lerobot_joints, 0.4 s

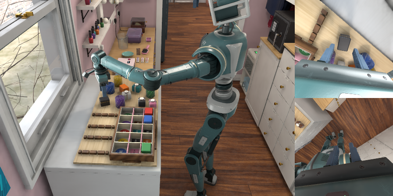R joints 169 46 -121 96 -36 115 -132, 289 -250 426, 1 0 -100, -1 -100 0, 30. L joints 84 55 -70 60 -100 101 -128, 537 478 97, 0 -1 -100, 75 -66 1, 54. Torso joints 490. Base. Camera -217 1388 843, 38 -73 -56, -89 -47 0
{"right_j1.pos": 169.1, "right_j2.pos": 45.6, "right_j3.pos": -120.8, "right_j4.pos": 95.6, "right_j5.pos": -35.5, "right_j6.pos": 115.4, "right_j7.pos": -131.5, "right_grip.pos": 28, "left_j1.pos": 83.7, "left_j2.pos": 55.5, "left_j3.pos": -69.7, "left_j4.pos": 60.0, "left_j5.pos": -100.4, "left_j6.pos": 101.1, "left_j7.pos": -128.3, "left_grip.pos": 49, "t1.pos": 490.0, "forward.pos": 0.0, "left.pos": 0.0, "turn_left.pos": 0.0}

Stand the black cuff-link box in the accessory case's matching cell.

{"right_j1.pos": 169.0, "right_j2.pos": 45.5, "right_j3.pos": -120.7, "right_j4.pos": 95.4, "right_j5.pos": -35.5, "right_j6.pos": 115.5, "right_j7.pos": -131.6, "right_grip.pos": 28, "left_j1.pos": 83.8, "left_j2.pos": 55.8, "left_j3.pos": -72.4, "left_j4.pos": 60.0, "left_j5.pos": -99.0, "left_j6.pos": 98.9, "left_j7.pos": -128.2, "left_grip.pos": 49, "t1.pos": 488.9, "forward.pos": -0.1, "left.pos": 0.2, "turn_left.pos": 0.0}
